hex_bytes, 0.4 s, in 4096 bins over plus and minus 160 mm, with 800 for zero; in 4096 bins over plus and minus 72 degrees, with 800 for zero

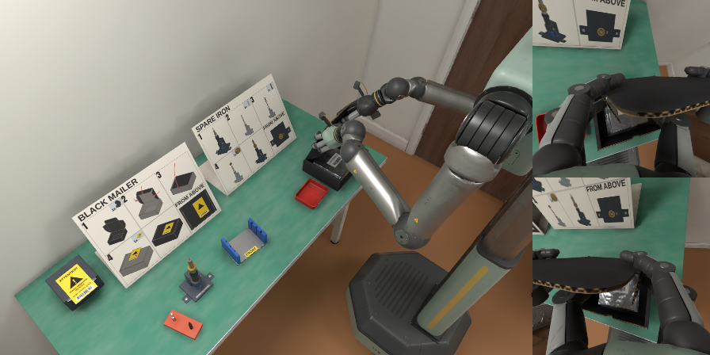R 294 1037 1124, -67 73 14, 46 26 85, 54, tips 0 -28 145, 23 7 147, 0 44 147, -23 37 148. L 214 1038 1026, -24 74 63, 78 -24 58, 55, tips 0 28 145, 23 -5 145, 0 -45 147, -23 -28 147. Base. Camera 1232, 0 78 63, 100 0 0

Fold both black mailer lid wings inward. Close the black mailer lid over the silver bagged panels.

66A8157D089091C7889278008008008008027F280080080080080080066E7E77DA77092887C91B80080080080075683980080080080081B7F2800800800
